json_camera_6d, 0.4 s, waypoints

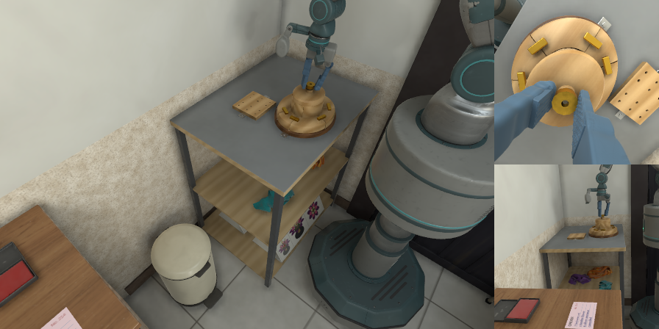R 201 -273 1003, -8 65 76, -94 -29 15, 27. Base. Camera 705, 0 -67 -75
{"arm": {"position": [0.201, -0.273, 1.003], "rotation": [-0.319, 0.703, -0.635, -0.944, -0.292, 0.151], "gripper": 0.027}, "base": [0.000, 0.000, 0.000]}

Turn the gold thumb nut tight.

{"arm": {"position": [0.210, -0.280, 1.009], "rotation": [-0.950, 0.234, -0.205, -0.310, -0.761, 0.570], "gripper": 0.019}, "base": [0.000, 0.000, 0.000]}
